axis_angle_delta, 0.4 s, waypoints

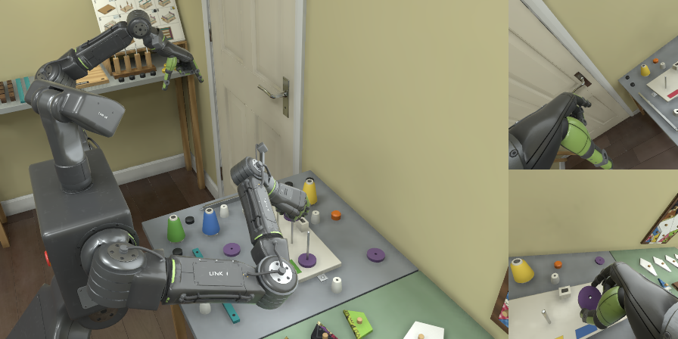R 542 -5 130, 23 28 -93, 79 -61 1, 29, tips 15 15 124, 15 75 125, 6 45 63, -10 43 56, -22 42 51. L 411 453 370, 0 0 -100, -100 0 0, 72, tips 15 12 123, 15 -106 124, 6 -44 74, -10 -40 66, -21 -39 60. Base. Camera -3 -930 978, 35 76 -55, 90 -44 -3

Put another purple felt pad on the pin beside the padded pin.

right position: 0.0 0.1 -1.2; gripper: 1.4; thumb: 0.2 1.2 -0.1; index: 0.1 -1.1 -0.1; middle: 0.0 0.0 0.0; ring: 0.0 0.0 0.0; little: 0.0 0.0 0.0
left position: 0.0 0.0 0.0; rotation: -0.69 0.72 0.05 0.1; gripper: 7.2; thumb: 0.0 0.0 0.0; index: 0.0 0.0 0.0; middle: 0.0 0.0 0.1; ring: 0.0 0.0 0.0; little: 0.1 0.1 0.0
base: 0.0 0.0 0.0
